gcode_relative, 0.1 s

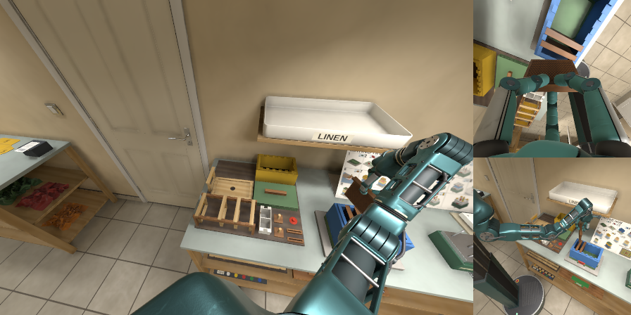R 660 74 1184, -4 2 -100, -76 -65 2, 17, tips 0 -14 150, 11 6 150, -20 12 153. Base. Head 55 42. Camera 78 68 1641, 43 61 -67, 82 -57 0

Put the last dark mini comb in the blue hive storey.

G91 G1 X7.5 Y-12.4 Z10.2 A-0.1 B-0.1 C-3.8 S1.9
